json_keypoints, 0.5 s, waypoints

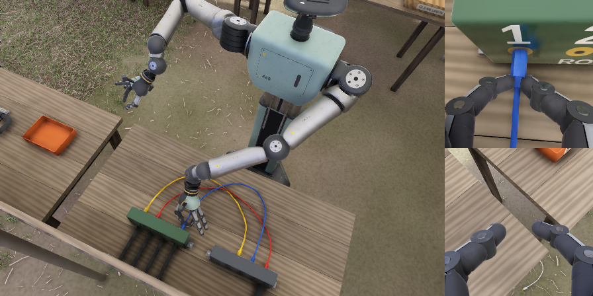R 395 -584 1098, 58 -41 -71, -57 -82 1, 25, tips 0 -22 145, 23 102 129, 0 21 147, -23 101 131. L 676 -104 896, 63 17 -75, 9 -98 -15, 2, tips 0 9 143, 23 -92 138, 0 -10 145, -23 -91 138. Base. Camera 942 144 2148, -46 -20 -86, -49 87 6
{"right": {"points": [325.8, -534.7, 1182.5, 407.9, -565.1, 1097.4, 382.4, -602.0, 1097.7], "thumb": [0.0, -22.1, 144.9], "index": [23.0, 102.2, 129.3], "middle": [0.0, 20.5, 146.9], "ring": [-23.0, 100.8, 130.8]}, "left": {"points": [599.9, -125.0, 986.7, 676.9, -115.0, 894.6, 675.0, -93.8, 897.8], "thumb": [0.0, 9.3, 143.1], "index": [23.0, -92.3, 137.7], "middle": [0.0, -9.9, 145.3], "ring": [-23.0, -91.2, 138.1]}, "base": [0.0, 0.0, 0.000]}

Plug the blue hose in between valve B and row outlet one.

{"right": {"points": [331.0, -533.6, 1181.5, 412.8, -564.0, 1096.2, 387.3, -600.8, 1096.7], "thumb": [0.0, -22.0, 144.9], "index": [23.0, 102.5, 129.4], "middle": [0.0, 20.4, 147.0], "ring": [-23.0, 103.8, 127.8]}, "left": {"points": [599.0, -124.1, 984.7, 678.0, -112.2, 894.5, 675.9, -92.5, 897.5], "thumb": [0.0, -27.7, 114.2], "index": [23.0, -82.9, 143.3], "middle": [0.0, 44.5, 92.4], "ring": [-23.0, -79.9, 144.5]}, "base": [1.5, 0.1, 0.002]}
